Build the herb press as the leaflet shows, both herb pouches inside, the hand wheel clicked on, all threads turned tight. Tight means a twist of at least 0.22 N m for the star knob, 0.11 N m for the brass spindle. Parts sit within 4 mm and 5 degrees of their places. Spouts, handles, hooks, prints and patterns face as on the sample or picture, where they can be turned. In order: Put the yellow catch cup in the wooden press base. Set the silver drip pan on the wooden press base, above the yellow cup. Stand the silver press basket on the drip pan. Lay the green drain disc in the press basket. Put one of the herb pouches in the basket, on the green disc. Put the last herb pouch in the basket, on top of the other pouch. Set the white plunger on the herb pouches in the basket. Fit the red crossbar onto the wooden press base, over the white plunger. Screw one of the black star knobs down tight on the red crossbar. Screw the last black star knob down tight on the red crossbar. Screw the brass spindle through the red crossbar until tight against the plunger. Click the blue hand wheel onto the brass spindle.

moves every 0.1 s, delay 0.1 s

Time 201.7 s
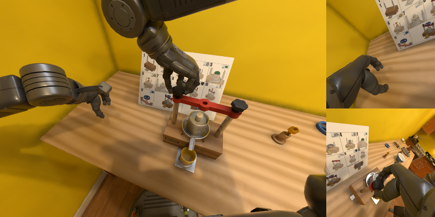C549 R509556315500600501600500506029t514524624i524568625m507568626r490543556l478542551e553489285 L439585320500600500508500400051t515487625i524420626m507420625r490460566l478460560e370544261 E495545

R501499501499499501500t499499500i500501500m500501500r500499500
Rt499499500m501501500
R500500500499494501500t500499500i500502500m500502500
R500500499499476500500t500499500i500503500m500503500
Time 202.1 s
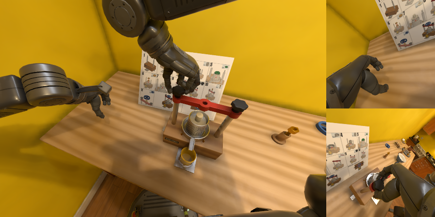C549 R509556315500600500600500508033t513521624i524569625m507570626r490542556l478542551e553489285 L439585320500600500508500400051t515487625i524420626m507420625r490460566l478460560e370544261 E495545

R501500499499457500500t501495500i500506500m500507500r500499502l500499501
R501499498500448500500t501494500r500499504l500499503
R501499498500445501500t502497500r500499503l501498506e541504496
R501499499500445500500i500502501r500499506
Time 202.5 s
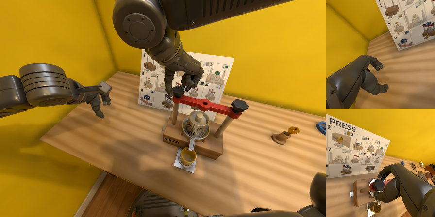C549 R509556315500600500578500562044t514516624i524575625m507576626r490541559l478541553e562489285 L439585320500600500508500400051t515487625i524420626m507420625r490460566l478460560e370544261 E495545

R501499499500445500500t501501500i500501500m500500499l500499502
R501499499500447500500r500500504l500500502e552523500
R501500499499446500500r500500502
R501500499499445500500r500500502e552535500
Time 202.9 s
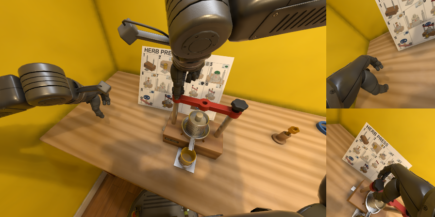C549 R509555315500600500512500599044t515517624i524576625m507577625r490540564l478539557e582495284 L439585320500600500508500400051t515487625i524420626m507420625r490460566l478460560e369543261 E495545

R501499500500446500500l500500502
R501499500500447501500
R501500499499448501500
R501500500499449500500
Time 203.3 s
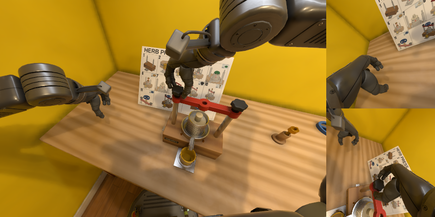C549 R509556315501600500439501580044t515517624i524576625m507577625r490540566l478539559e600510285 L438585320500600500508500400051t515487625i524420626m507420625r490460566l478460560e369544261 E495545

R500500500500449500500e510539514
R500499500500447501500
R501499500500446501500
R501499500500445500500
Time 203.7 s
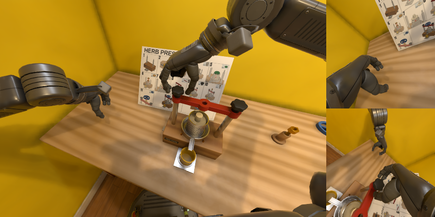C549 R509556315500600500402500518044t515517624i524576625m507577625r490540566l478539559e605526290 L438585320500600500508500400051t515487625i524420626m507420625r490460566l478460560e369544261 E495545

R500500499500445500500e471514526
R499500499500445500500
R499499499500445500500
R500500499500446500500e457502523
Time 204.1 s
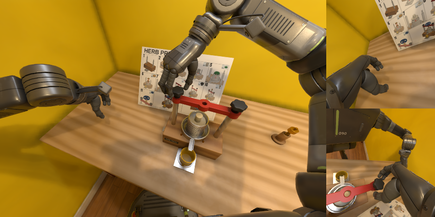C549 R509556315500600500417500444044t515517624i524576625m507577625r490540566l478539559e594533300 L438586320500600500508500400051t515487625i524420626m507420625r490460566l478460560e369544261 E495545

R500499499501448500500
R501499498501464500500
hold
R502499499
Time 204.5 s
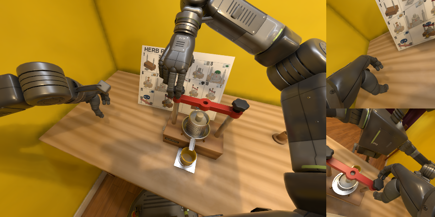C549 R509555315499600500463500407044t515517624i524576625m507577625r490540566l478539559e579534307 L439585320500600500508500400051t515487625i524420626m507420625r490460566l478460560e370543260 E495545

Re500495499
hold
hold
R500500499500500500500
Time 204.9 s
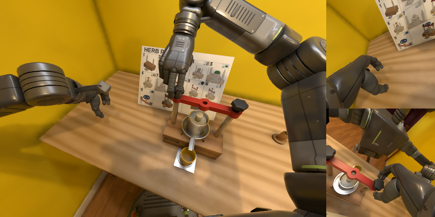C549 R509555315500600500464500407044t515517624i524576625m507577625r490540566l478539559e578533307 L439585320500600500508500400051t515487625i524420626m507420625r490460566l478460560e369543261 E495545

hold
hold
R501500498
hold
hold
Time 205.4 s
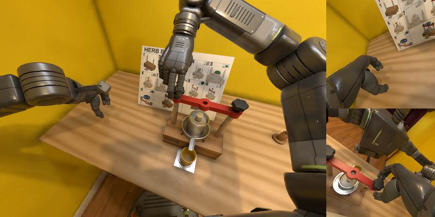C549 R509555315500600500464500407044t515517624i524576625m507577625r490540566l478539559e578533307 L439585320500600500508500400051t515487625i524420626m507420625r490460566l478460560e369543261 E495545

hold
Rt500505500i500495500m500496500
hold
R501499499500501500500t500505500m500496500
Rt500504500i500496500m500496500
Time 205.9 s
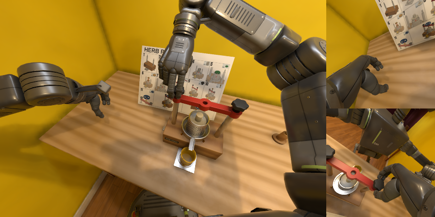C549 R509556315500600500464500407037t515521624i524572625m506573625r490540566l478539559e578533307 L439585320500600500508500400051t515487625i524420626m507420625r490460566l478460560e369543261 E495545

Rt500504500i500496500m500496500
R501499499500504500500t500499500i499500500m500496500
R501499499500522500500m500499501
R501499499501541500500t501510498i499496499m500498499e535497485
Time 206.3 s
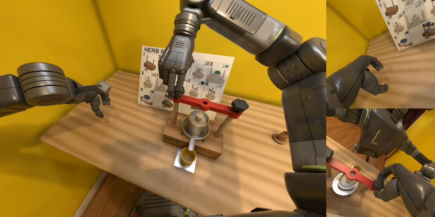C549 R509556315500600500458500409034t515521625i524571625m507570625r490540566l478539559e579533307 L439585320500600500508500400051t515487625i524420626m507420625r490460566l478460560e370543261 E495545

R502499499501552500500t502519495i499491498m499494497r500500497l501500497
R503499499500554500500t503525493i499488497m499490496e544492474
R502499498500554501500t504523494i499488497r500500497
R501498498500554501500i499487497r500500497l501500498
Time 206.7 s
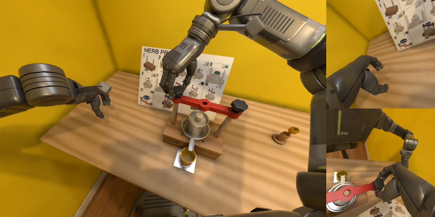C549 R509556315501600500409501459030t513525624i524570625m506569624r491540563l479539557e593532300 L439585320500600500508500400051t515487625i524420626m507420625r490460566l478460560e369544261 E495545

R500499498500553501500l500500498e526480472
R500499498500553500500r500500497l500500498
R500499498501552500500t505522494i498488497r500500497l500500498
R500499498501552500500
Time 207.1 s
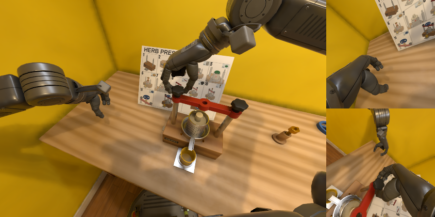C549 R509556315501600500405501532029t513525624i524570625m506569625r491540560l479540554e604524289 L438585320500600500508500400051t515487625i524420626m507420625r490460566l478460560e369543261 E495545

R500499498501553500500t506522494r499501498l500501498
R499499498500553500500e478460493
R499499499500554500500
R499499499501554500500r500501499l500501499
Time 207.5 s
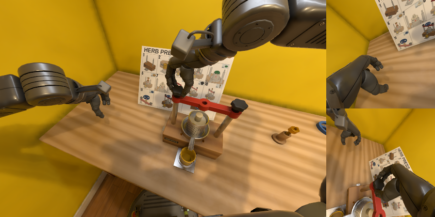C549 R509556315500600499451501587030t513525624i524570625m506569625r490540558l479540552e601511284 L438585320500600500508500400051t515487625i524420626m507420625r490460566l478460560e369544261 E495545

R499499499501555499500e451460499
R499499500501555499500
R499499500501554499500r500501499l500501499
R499499500501551499500e448477500
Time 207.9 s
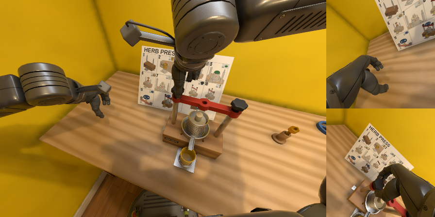C549 R509556315500600499525501597030t514524624i524570625m506568624r490541557l478541552e583496284 L439585320500600500508500400051t515487625i524420626m507420625r490460566l478460560e369544261 E495545

R500499500500536499500
hold
R500499501
hold
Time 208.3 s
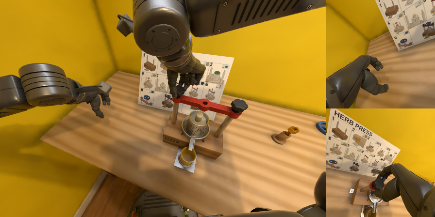C549 R509556315500600499562501579030t513524624i524570625m506568625r490542556l478542551e570490284 L439585320500600500508500400051t515487625i524420626m507420625r490460566l478460560e370544261 E495545

Rt505518495i498490497m500493498r500501500
Rt502507498i499496499m500497499
Rt500499500i500501500m500501500r500499500
Rt500499500m500501500r500499500
R500499500501497500500t500499500i501502500m500502500
R500499500500483500500t501499500i500502500m500502500
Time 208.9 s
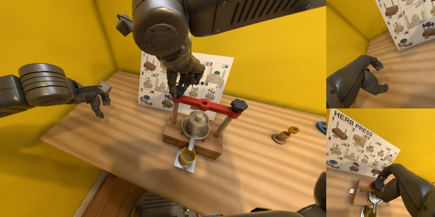C549 R509556315500600499562501579033t513522624i523571625m506570625r490542556l478542551e569490284 L439585320500600500508500400051t515487625i524420626m507420625r490460566l478460560e369544261 E495545

R501499500500466500500t501495500i500505500m500505500r500500501l500500501
R502499499500456500500t502495500i500504500m500506500r500499502l500498503e543517499
R503499499500454501500m501504500r500499506l501498505
R502499499500455501500t501499500r500499505l500499503
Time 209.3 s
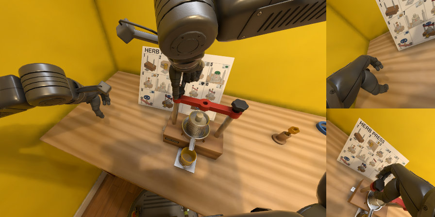C549 R509556315501600499526500597042t514518624i524575625m506575625r490541557l478542552e580494284 L439585320500600500508500400051t515487625i524420626m507420625r490460566l478460560e370544261 E495545

R501500499500454500500l501498503
R500500499500454500500r500500502l501498503e537532499
R500499500500457500500r500500502l501499504
R501498500500471501500r500500502
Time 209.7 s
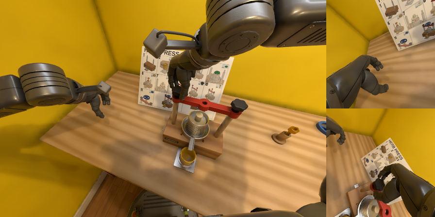C549 R509556315501600499462501593044t515517624i524576625m507576625r490540562l479539557e597507285 L438585320500600500508500400051t515487625i524420626m507420625r490460566l478460560e369544261 E495545

R501499500501487501500r500500502
Rr500500502
hold
Rt500502500i500498500m500498500
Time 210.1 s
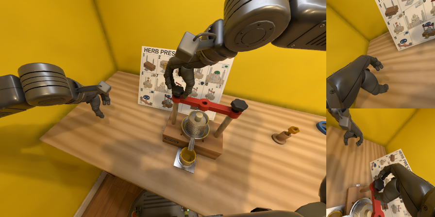C549 R509556315500600500439500580044t515517624i524576625m507576625r490540565l479539559e602512284 L438585320500600500508500400051t515487625i524420626m507420625r490460566l478460560e369544261 E495545

Rt500505500i500495500m500496500
R501499499499501499500m500496500
Rt500504500i500496500m500496500
R500499499500501500500t500504500i500496500m500496500
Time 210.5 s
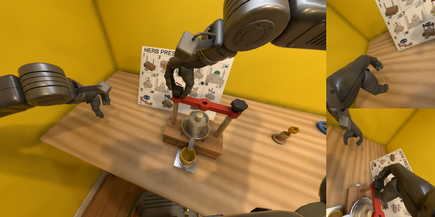C549 R509556315501600500440501580036t515521624i524571625m507573625r490540566l479539559e602512285 L438585320500600500508500400051t515487625i524420626m507420625r490460566l478460560e369544261 E495545

Rt500499500i500496500m500496500
Ri500501500m500496500
R501499499500501500500t502514497i499494499m500495498r500500499l500500499
Rt503531491i498486496m499487495r500500497l500500498
Rt504536487i498483495m499484493l501500497
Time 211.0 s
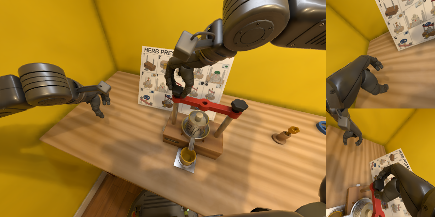C549 R509556315500600500441500581033t515522624i524570625m507569625r490540565l479539559e602512284 L439585320500600500508500400051t515487625i524420626m507420625r490460566l478460560e369544261 E495545

R501499499500503500500t503530490i498485496m499486495r500500497
R501499500500516500500t504531489i498483495m500484494r500500497l501501497
R500499500500530500500t504532489e479475498
R500499500500539500500t504534487i497481494m499482493r500500497l500500498
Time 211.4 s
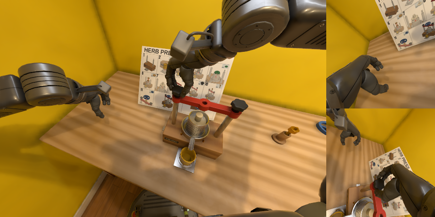C549 R509556315500600499448501586029t515525624i524569625m506569625r491540562l480539556e600510285 L438585320500600500508500400051t515487625i524420626m507420625r490460566l478460560e369544261 E495545

R500499500500541500500t504536486r499500497l500500498
R501499500501534500500m499482493l500500498
R502499500501527499500t507539483i497480493m500480491r500501498l500501498
R502499500500522500500t509542481i497479493m500479491e477485499
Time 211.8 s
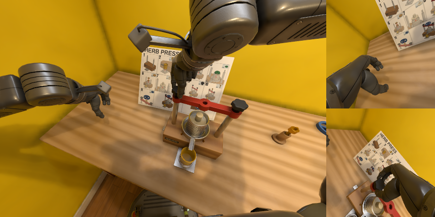C549 R509556315500600500498500600029t511524624i524568625m506569625r490540558l479540553e588499285 L439585320500600500508500400051t515487625i524420626m507420625r490460566l478460560e370544261 E495545

R503499500500522500500t511542481l500501499
R503499499500521500500m498478490r499501499l500501499
R502499499500521500500t513542481
R502499499500521500500
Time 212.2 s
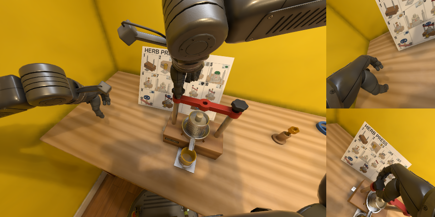C549 R509556315500600500528500596028t509525624i525567625m508569625r490541557l479541552e580494284 L439585320500600500508500400051t515487625i524420626m507420625r490460566l478460560e370544261 E495545

R503499499500522500500t515542481r500502499
R503499499499522500500e479492498
R503499498499522500500t518542481
R503499498500522500500
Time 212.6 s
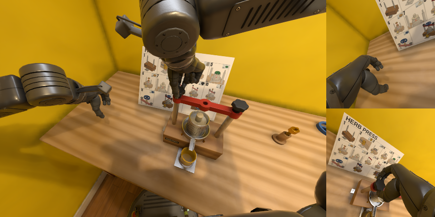C549 R509556315500600500555500584027t506525623i525565625m508569625r490543556l478541551e572491284 L439585320500600500508500400051t515487625i524420626m507420625r490460566l478460560e370544261 E495545

R503499498500521500500t520543480m497477490
R503499497499515500500
R503499497t523543480
R503499498499503500500
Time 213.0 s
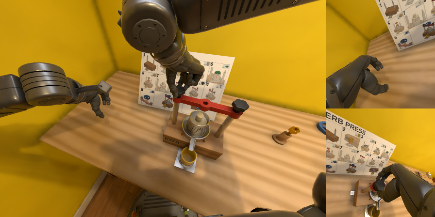C549 R509556315500600500574500567026t505526623i526565625m505569625r490543556l478541551e566489284 L439585320500600500508500400051t515487625i524420626m507420625r490460566l478460560e370543261 E495545

Rt525542479i495481492
Rt520536486i496484494m501482493
Rt509514497i498494498m500493498
R502500498t499500500i499500500m499500500
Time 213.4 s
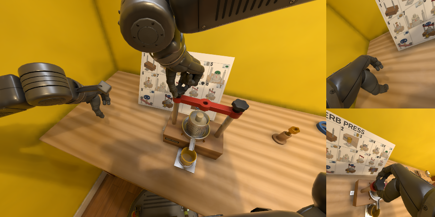C549 R509556315500600500575500567026t505526623i527565625m506569625r490543556l478541551e565489284 L439585320500600500508500400051t515487625i524420626m507420625r490460566l478460560e370543261 E495545

R502500498t499499500i499501500m499501500
R502499498t500499500i499502500m500502500
Rt501499500i500502500m500503500
R501498498t502495500i500504500m500505500r500499501l500500501
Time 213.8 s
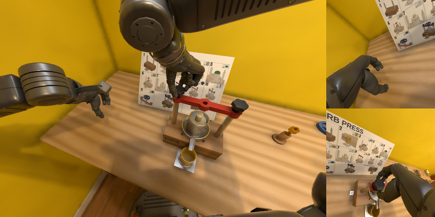C549 R509556315500600500576500565031t504523623i526568625m505570625r490543556l478541551e565489284 L439585320500600500508500400051t515487625i524420626m507420625r490460566l478460560e370543261 E495545

Rt506491500i499509500m501508500r500498504
Rt508494501i498508500m501505500l500498505
Rt507498501i498505500m501502500r500499507l500499503
Ri499501500m501499500r500499505
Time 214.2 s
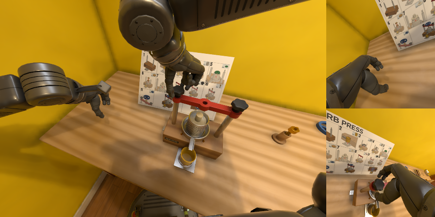C549 R509556315500600500576500565046t511516624i525576625m505578625r490541560l478540554e565489284 L439585320500600500508500400051t515487625i524420626m507420625r490460566l478460560e370544261 E495545

Rt502501500r500499504l501498503
Rt502501500r500500502l501498503
R502499500r500500502l501499503
hold
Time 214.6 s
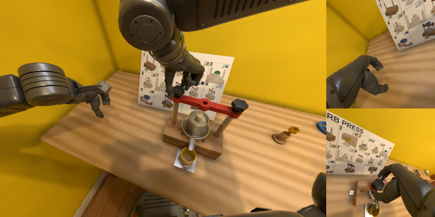C549 R509556315500600499576500565045t514517624i524577625m506577625r490540565l479538558e565489284 L439585320500600500508500400051t515487625i524420626m507420625r490460566l478460560e370544261 E495545

Ri499500500
Rl500501501
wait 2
R503488499t500495500i500505500m500505500
R507477499500498500500t500494500m500506500
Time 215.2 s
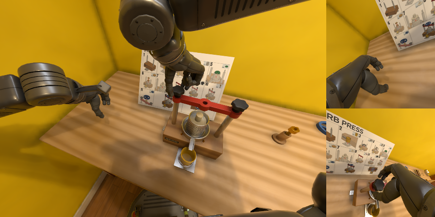C549 R509555315500600499576500565045t515517624i523577625m506577625r490540566l479539559e565489284 L439585320500600500508500400051t515487625i524420626m507420625r490460566l478460560e370544261 E495545

R525475497500494500500t500495500
R544482495500489500500
R557489494500485500500e566511479
R560494494500482500500e570520476
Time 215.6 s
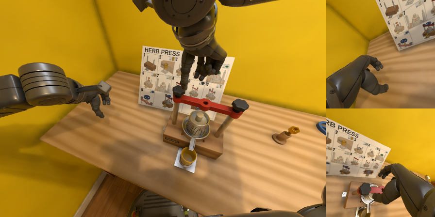C549 R521547314500600499568500573055t515512624i523582625m506582625r490540566l479539559e577489280 L439585320500600500508500400051t515487625i524420626m507420625r490460566l478460560e370544261 E495545

R556498495500481500500e568529475
R554500495500480500500e566538473
R551502495500480500500e561544470
R549503495500480500500
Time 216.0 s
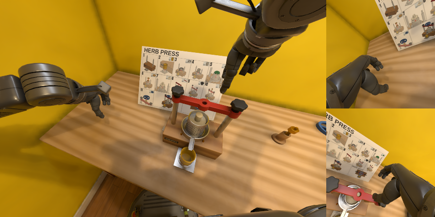C549 R544546312500600500545501589055t515512624i523582625m506582625r490540566l479539559e605501269 L438585320500600500508500400051t515487625i524420626m507420625r490460566l478460560e369544261 E495545

R547504496500480499500
R545504496500480499500
R544505496500480500500
R544506496500480500500
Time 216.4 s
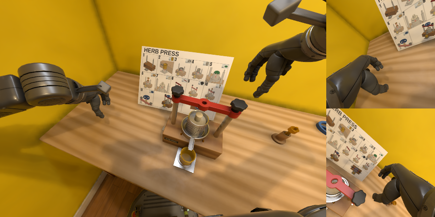C549 R563548311500600500518500598055t515512624i523582625m506582625r490540566l479539559e625522257 L438585320500600500508500400051t515487625i524420626m507420625r490460566l478460560e369544261 E495545

R543507496500480499500
R542508496500479499500
R541509496500479499500
R541509497500480500500
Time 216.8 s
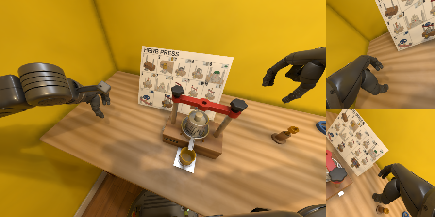C549 R581552309500600500489500599055t515512624i523582625m506582625r490540566l479539559e633544244 L438585320500600500508500400051t515487625i524420626m507420625r490460566l478460560e369544261 E495545

R542511497500480500500
R543513497500479499500
R543514496500479499500
R543516496500480499500
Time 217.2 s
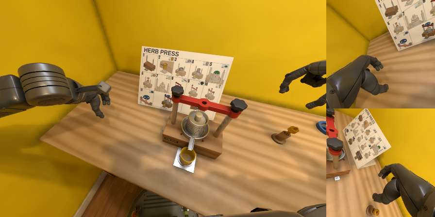C549 R598557308500600500461500592056t515512624i523582625m506582625r490540566l479539559e634558235 L438585320500600500508500400051t515487625i524420626m507420625r490460566l478460560e369544261 E495545

R544520497500480499500
R545524497500479499500
R544530496500480500500
R541535497501481500500
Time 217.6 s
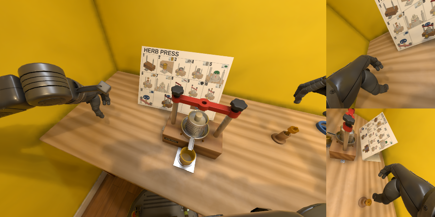C549 R617566306500600500437500577056t515512624i523582625m506582625r490540566l479539559e633564230 L438585320500600500508500400051t515487625i524420626m507420625r490460566l478460560e369544261 E495545

R533541498501483499500
R524544498500486499500
R513539499500490499500e498508495
R504527500500495499500
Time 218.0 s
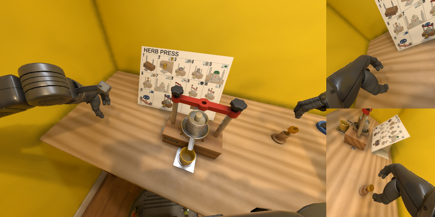C549 R630584305499600500421500562056t515512624i523582625m506582625r490540566l479539559e632566227 L438585320499600500508500400051t515487625i524420626m507420625r490460566l478460560e369544261 E495545

R499513500
R499504500
hold
hold
hold
